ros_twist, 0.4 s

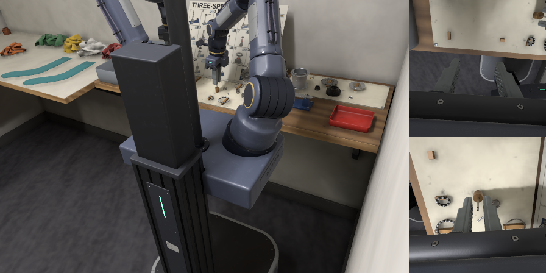R 393 159 900, 0 11 -99, 100 0 0, 15. L 324 297 1017, 0 0 -100, 0 -100 0, 50. Base. Camera -661 -476 1501, 67 46 -58, 51 -86 -9

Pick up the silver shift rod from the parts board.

right_twist: {linear: {x: 0.000, y: 0.000, z: 0.000}, angular: {x: 0.00, y: 0.00, z: 0.00}}
right_gripper: {position: 0.000}
left_twist: {linear: {x: 0.000, y: 0.000, z: 0.000}, angular: {x: 0.00, y: 0.00, z: 0.00}}
left_gripper: {position: 0.050}
cmd_vel: {linear: {x: 0.000, y: 0.000}, angular: {z: 0.000}}
